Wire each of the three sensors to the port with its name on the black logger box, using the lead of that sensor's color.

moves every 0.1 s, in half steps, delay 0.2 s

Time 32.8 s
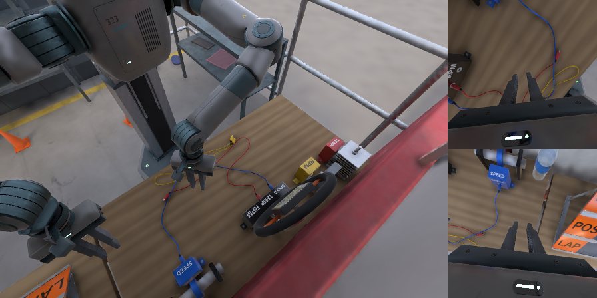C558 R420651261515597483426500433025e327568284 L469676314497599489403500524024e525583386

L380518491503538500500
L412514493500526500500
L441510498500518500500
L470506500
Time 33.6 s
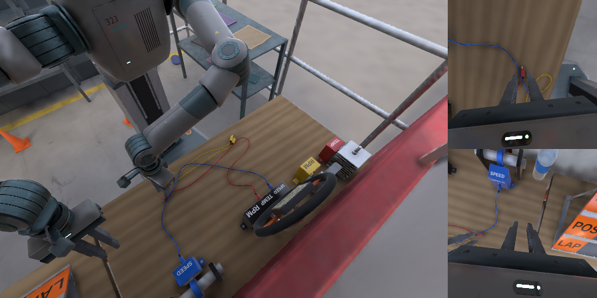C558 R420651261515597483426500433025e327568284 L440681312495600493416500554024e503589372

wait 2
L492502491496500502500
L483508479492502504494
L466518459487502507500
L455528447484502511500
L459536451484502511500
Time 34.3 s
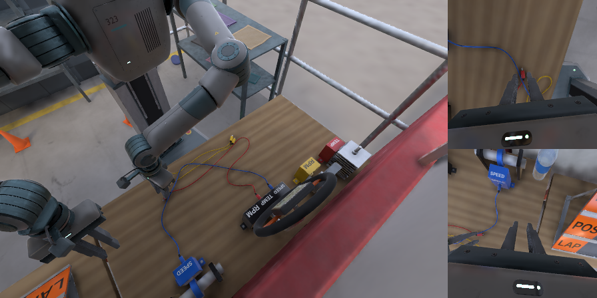C558 R420651261515597483426500433025e327568284 L439682310494599491416500555018e502590372

L473540466
L487538485492500504500
L495532496
L504518508497500500500
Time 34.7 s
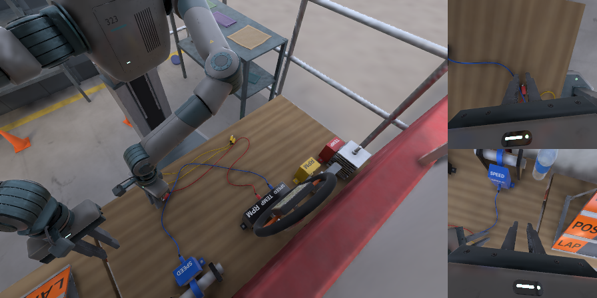C558 R420651261516597483426500433025e327568284 L432688302488598484417499556018e497596371

L511508516
L516500525
L521498529
L520498530
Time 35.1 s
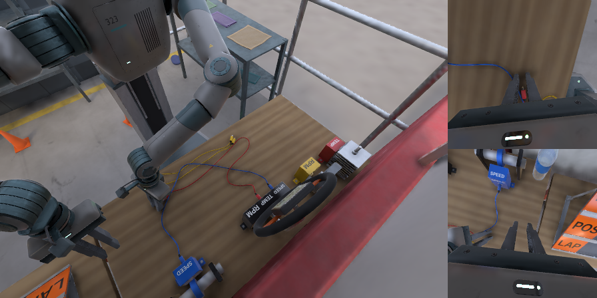C558 R420651261516597483426500433025e327568284 L432692302488598482417500556018e497599371

L521498531
L520498530
L521498531
L519498527
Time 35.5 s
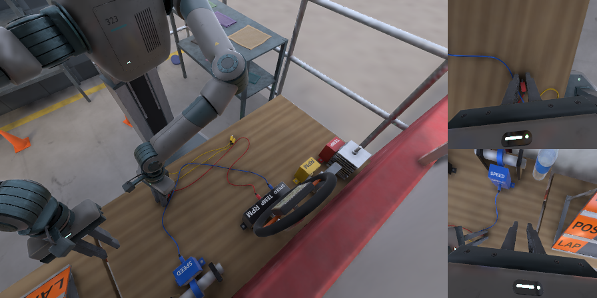C558 R420651261516597483426500433025e327568284 L436692306488598482417500556018e503598374

L519498525
L512498517
L504498511500500500481
hold
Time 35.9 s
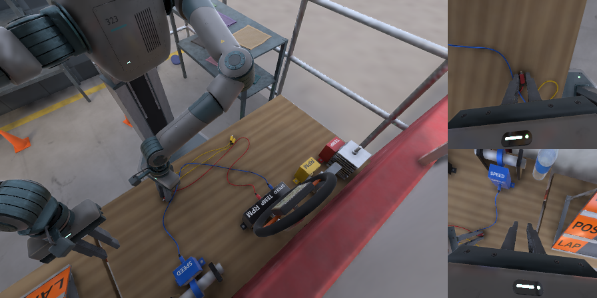C558 R420651261516597483426500433025e327568284 L439693311488598482417500556018e508598376

hold
hold
L500494503
L502478504
L508458506
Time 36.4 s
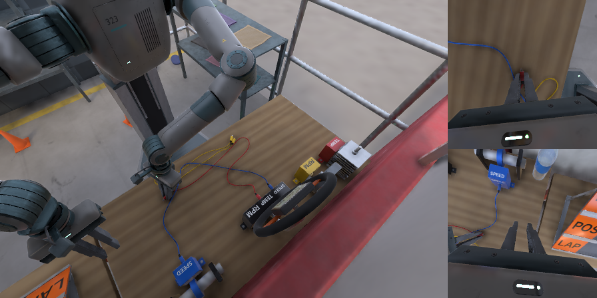C558 R420651261516597483426500433025e327568284 L440693312488598482417500556010e509597377

L535438517500492500500
L559428528500486500500
L556444525500486500500
hold
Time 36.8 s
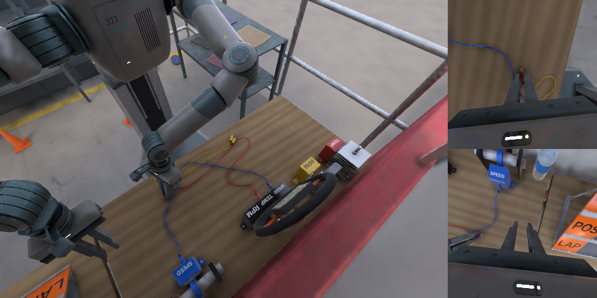C558 R420651261516597483426500433025e327568284 L441687312488598481416500555010e511594377

L510490507
hold
hold
hold
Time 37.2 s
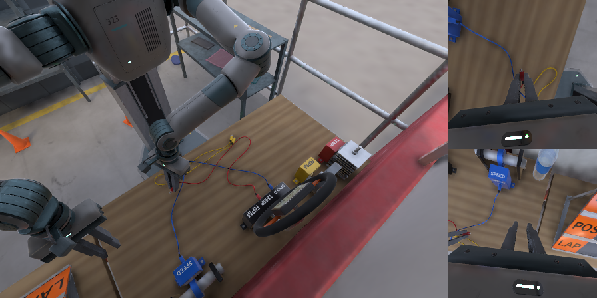C558 R420651261515597483426500433025e327568284 L449680316489597481413500549010e518588381

L555492527500488500500
L611488550500476500500
L654488568499466502500e610474590
L662494574499462502500e607480600
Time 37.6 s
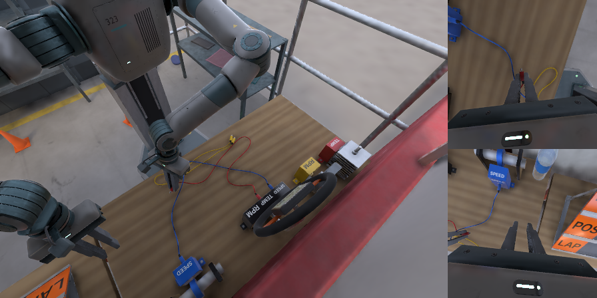C558 R420651261516597483426500433025e327568284 L450680316490598481412500548010e519588381

L662498574500460500500
L661498573503460500500
L662500574503462500500
L662500574501462498500
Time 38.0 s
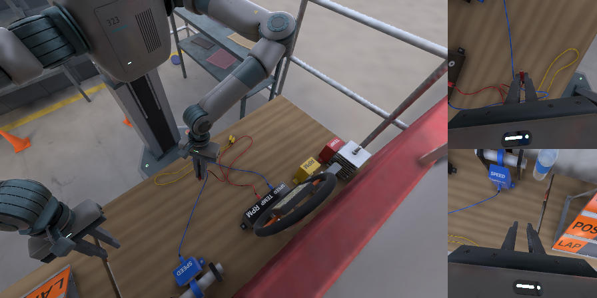C558 R420651261516597483426500432025e327569284 L477679328493597478404500528010e539584399

L664500576501462498500
L662500574501462498500
L664500573501460498500
L664500573501460498500e542490616
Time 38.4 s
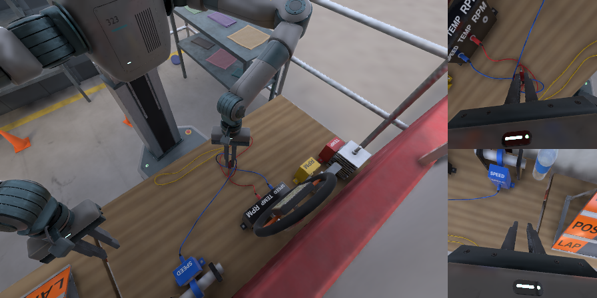C558 R420651261516597483426500433025e327569284 L502679338498597478400500509010e552583419

L664500576501460498500e534488610
L664500576501462498500e528488605
L662500574498462499500e521494597
L662500571498462499500e514498587
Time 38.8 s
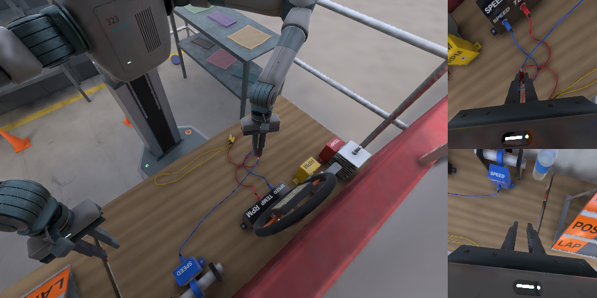C558 R420651261516597483426500433025e327569284 L533679352504598478402500482010e560581440

Re508494496 L660498567498462499500
L654502563501464498500
L645508554501468498500
L640506542501470498500
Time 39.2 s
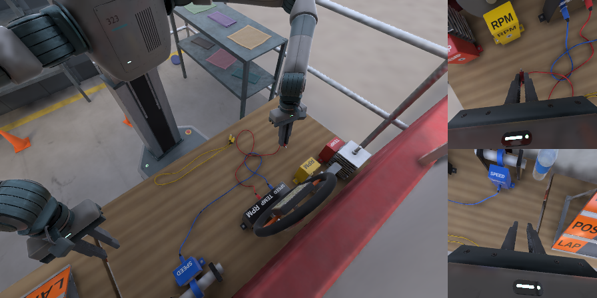C558 R420651261516597483426500433025e327568284 L561679364508597479408500461010e564580456

L629508523500474497500
L615510508498478499500
L587512489498486499500e496514456
L560512478e494514452
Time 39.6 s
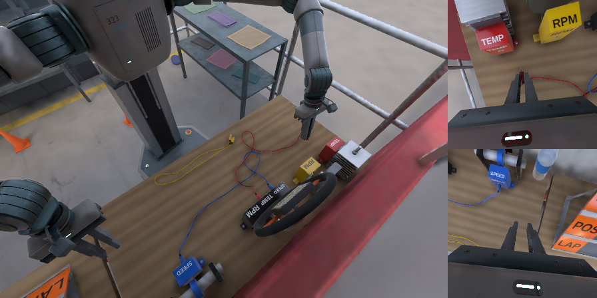C558 R420651261515597483426500433025e327569284 L586681371512598482417500444010e564582461

L531506479
hold
hold
hold
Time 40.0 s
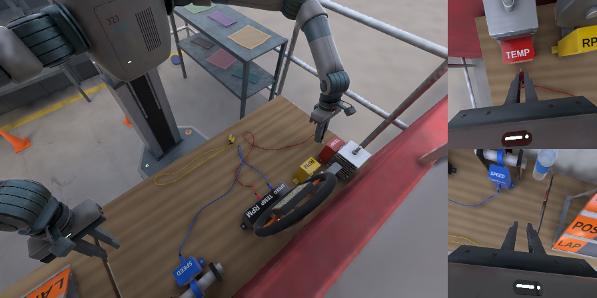C558 R420651261515597483426500433025e327569284 L598683369513598482420500439010e563584455

hold
hold
hold
hold
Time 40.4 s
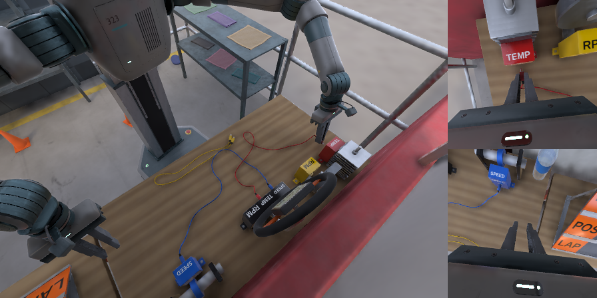C558 R420651261515597483426500433025e327569285 L599683368513597482420500439010e563585455

hold
L502498497500498500500
L506498489
L508498486
L509498489
L509498489
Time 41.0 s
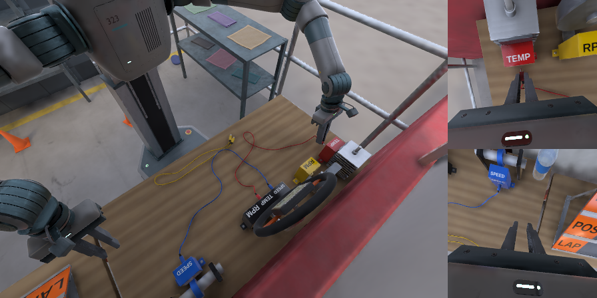C558 R420651261515597483426500433025e327569284 L599683367513598482421500439010e563585454

L509498489
L510498487
L514496485
L517498481
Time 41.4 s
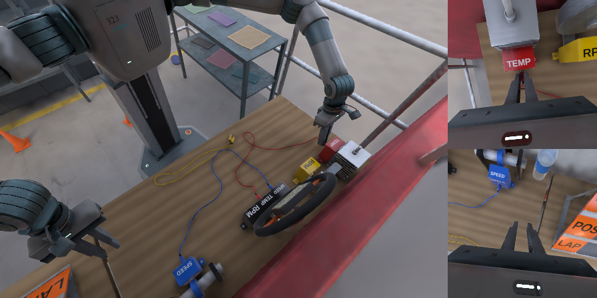C558 R420651261515597483426500433025e327569284 L601683365513598483421500439010e562585451

L520498477
hold
hold
L508500493
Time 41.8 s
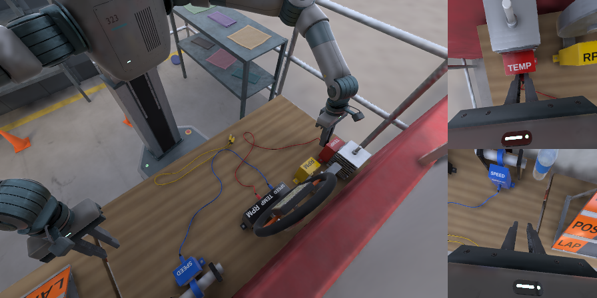C558 R420651261516597483426500433025e327569284 L602683364512598484421500439011e562586447

L504498498
hold
L502498497
hold
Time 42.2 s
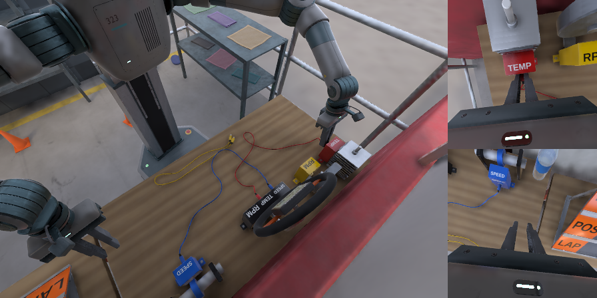C558 R420651261515597483426500433025e327569284 L602683364513598484421500439010e562586447

hold
L501498498496500499514
L499496502
L495488509498500499500
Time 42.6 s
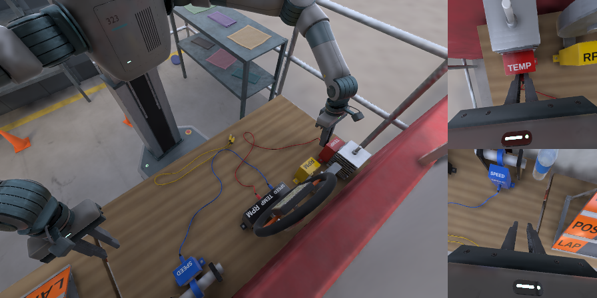C558 R420651261516597483426500433025e327569284 L602683364513598484421500439013e562586448

L489472514
L475450523498494499500
L456438534500482500500
L433446534500462500500
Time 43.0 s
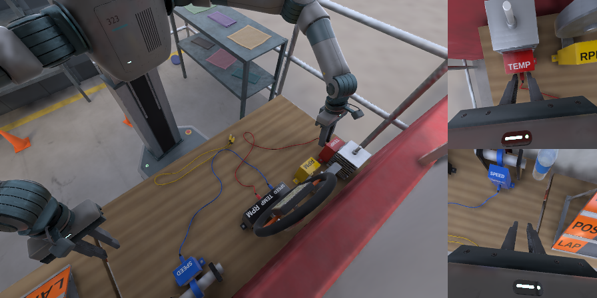C558 R420651261515597483426500433025e327569284 L601681364514598483421500439024e562585450

L411464530502440501500
L397484522502424501500
L391494517499416502500e500484480
L391502514500412500500e496490466
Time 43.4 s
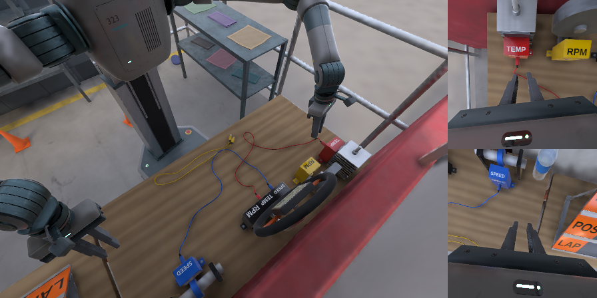C558 R420651261515597483426500433025e327569285 L589672370518597486438500421024e564577458

L389504516499410502500e494496458
L387504516500410503500
L385504518500410503500
L384506517502410501500
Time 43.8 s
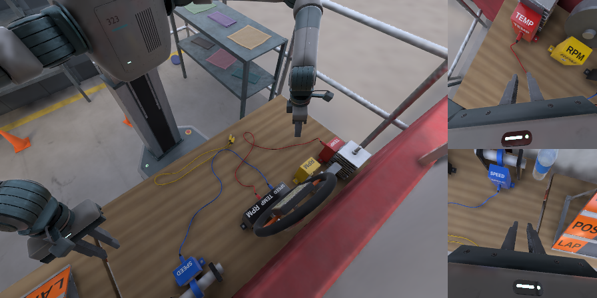C558 R420651261515597483426500433025e327569284 L571673372522597496486500401024e563575454

L381508514500410500500
L378508515500410500500
L374510517500410500500
L369514516502410501500e482530438
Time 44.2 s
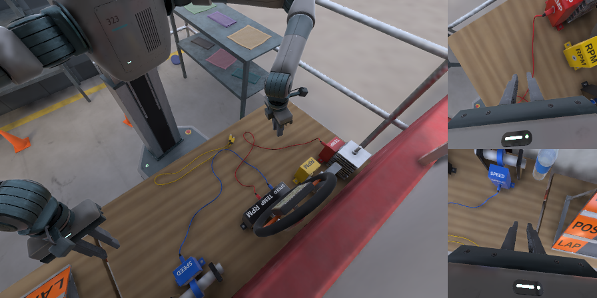C558 R420651261515597483426500433025e327569284 L550674374521598508538500407024e562577446

L367516516500410500500e479534439
L364518516500412500500e478540443
L365518515499416502500e478544450
L377520512499426502500e479544456
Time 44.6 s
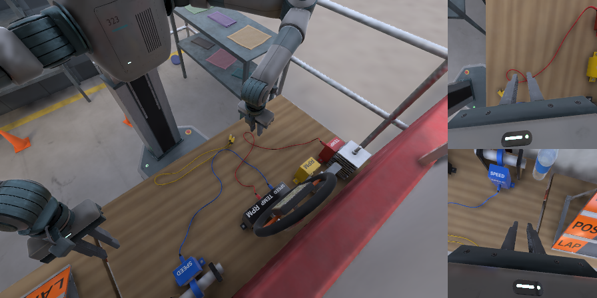C558 R420651261515597483426500433025e327569284 L528676377514597518580500440024e559582436

L396518511500440503500e481536463
L423516509502458501500
L450510507500472500500
L472506504
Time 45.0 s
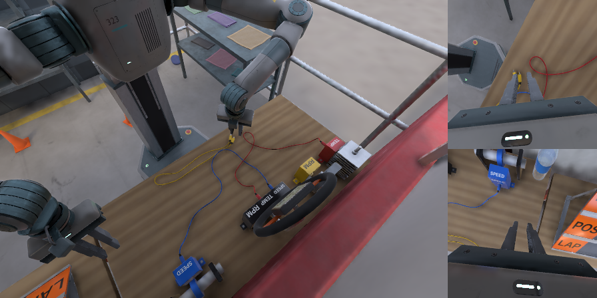C558 R420651261515597483426500433025e327569284 L508680378505597522597500477024e556589428

L488502503499494502500
hold
L500498503
hold
